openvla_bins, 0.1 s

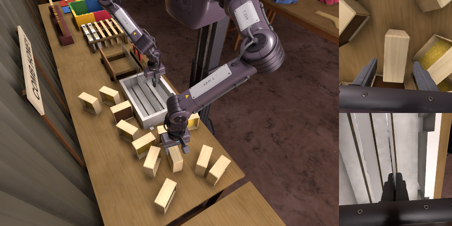R -83 -167 1139, -1 63 78, 88 -37 31, 1. L 24 159 861, -1 63 78, -95 23 -20, 65. Base. Camera 908, 1 -62 -78

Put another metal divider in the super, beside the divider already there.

128 131 132 128 128 128 1 128 128 128 128 128 128 152 128 128 128
